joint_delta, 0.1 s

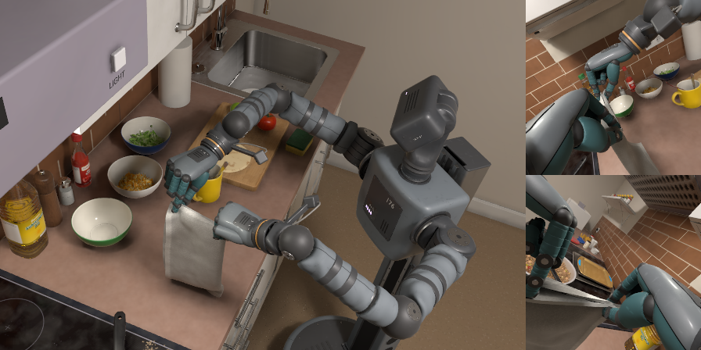R joints 114 41 -92 85 79 -43 30, 613 -92 271, 45 22 -86, 78 37 50, 0, tips 16 36 126, 17 52 126, 6 45 63, -10 43 56, -22 42 51. L joints 97 30 -64 74 109 -63 -6, 528 -6 262, 2 -44 -90, -56 74 -38, 0, tips 14 -39 125, 16 -55 126, 6 -45 63, -10 -43 56, -22 -42 51. Torso joints 700. Camera 868 664 1116, -38 -63 -68, -90 41 12

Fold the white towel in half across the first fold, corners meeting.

R468461486473441525551501t500523491i503480491m500500501r500500500l500500500 L464522498494503523441500t503479492i504522491m500500500r500500500l501501500
